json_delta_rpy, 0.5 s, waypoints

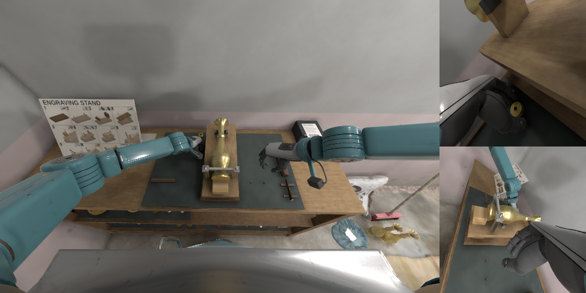R 365 -172 203, 0 1 -100, 66 75 1, 16, tips 16 31 124, 24 62 125, 7 62 125. L 549 113 28, 0 1 -100, -96 27 0, 43, tips 15 -18 125, 24 -76 126, 6 -76 126. Base. Head 0 52. Camera 112 0 643, 61 0 -79, 0 -100 0

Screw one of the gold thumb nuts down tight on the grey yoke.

{"right": {"position": {"x": 0.0, "y": 0.0, "z": -0.1}, "thumb": {"thumb_x": -0.1, "thumb_y": -0.7, "thumb_z": 0.0}, "index": {"index_x": 0.0, "index_y": 0.2, "index_z": 0.0}, "middle": {"middle_x": 0.0, "middle_y": 0.1, "middle_z": 0.0}}, "left": {"position": {"x": 0.1, "y": 0.3, "z": 0.2}, "rotation": {"roll": -0.5, "pitch": 0.0, "yaw": 0.0}, "grip": 0.24, "thumb": {"thumb_x": 0.1, "thumb_y": -10.3, "thumb_z": 0.0}, "index": {"index_x": 0.0, "index_y": 11.0, "index_z": 0.0}, "middle": {"middle_x": 0.0, "middle_y": 9.7, "middle_z": 0.0}}, "base": {"forward": -0.4, "left": 0.1, "turn_left": 0.0}}
